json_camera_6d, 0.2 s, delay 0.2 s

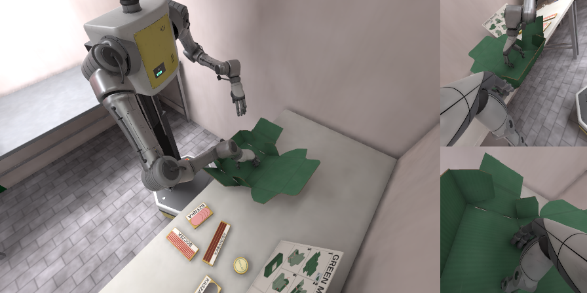R 141 96 1087, 5 63 78, 95 -28 16, 70, tips 11 6 133, 26 93 136, 6 92 135, -11 94 131. L 98 -238 1219, 4 64 77, -31 -72 62, 104, tips 9 10 133, 25 -112 135, 7 -112 135, -11 -113 131. Base. Camera 1723, -5 -64 -77
{"right": {"position": [0.141, 0.096, 1.087], "rotation": [-0.318, -0.729, 0.607, 0.947, -0.279, 0.160], "gripper": 0.070, "thumb": [0.011, 0.006, 0.133], "index": [0.026, 0.093, 0.136], "middle": [0.006, 0.092, 0.135], "ring": [-0.011, 0.094, 0.131]}, "left": {"position": [0.098, -0.238, 1.219], "rotation": [-0.949, 0.269, -0.167, -0.313, -0.724, 0.615], "gripper": 0.104, "thumb": [0.009, 0.010, 0.133], "index": [0.025, -0.112, 0.135], "middle": [0.007, -0.112, 0.135], "ring": [-0.011, -0.113, 0.131]}, "base": [0.000, 0.000, 0.000]}

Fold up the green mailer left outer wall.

{"right": {"position": [0.144, 0.109, 1.090], "rotation": [-0.312, -0.726, 0.613, 0.949, -0.270, 0.163], "gripper": 0.068, "thumb": [0.012, 0.009, 0.134], "index": [0.025, 0.093, 0.136], "middle": [0.006, 0.094, 0.135], "ring": [-0.011, 0.094, 0.131]}, "left": {"position": [0.100, -0.237, 1.219], "rotation": [-0.949, 0.268, -0.168, -0.313, -0.725, 0.614], "gripper": 0.104, "thumb": [0.009, 0.010, 0.133], "index": [0.025, -0.113, 0.135], "middle": [0.006, -0.113, 0.136], "ring": [-0.012, -0.113, 0.131]}, "base": [0.000, 0.000, 0.000]}
